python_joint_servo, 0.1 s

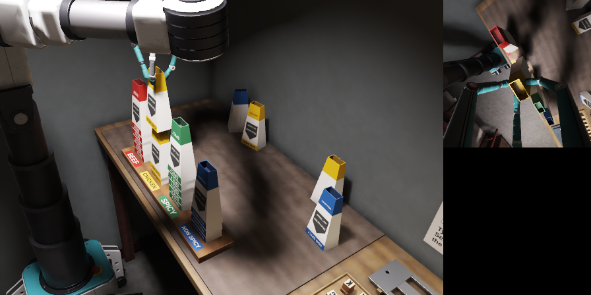R joints 94 54 -86 123 -78 98 -50, 338 -158 1175, -11 0 -99, 49 -87 -5, 33, tips 0 -21 199, 23 14 200, -18 10 199. Torso joints 513. Base. Camera -37 -1039 1616, 46 67 -58, 84 -55 3
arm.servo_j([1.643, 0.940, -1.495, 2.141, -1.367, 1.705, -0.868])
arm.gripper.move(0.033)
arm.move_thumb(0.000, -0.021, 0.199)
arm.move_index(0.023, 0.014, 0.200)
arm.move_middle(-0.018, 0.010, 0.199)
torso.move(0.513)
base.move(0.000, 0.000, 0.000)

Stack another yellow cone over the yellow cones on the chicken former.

arm.servo_j([1.553, 0.947, -1.574, 2.158, -1.498, 1.608, -0.880])
arm.gripper.move(0.018)
arm.move_thumb(0.000, -0.018, 0.198)
arm.move_index(0.016, 0.009, 0.198)
arm.move_middle(-0.015, 0.010, 0.198)
torso.move(0.512)
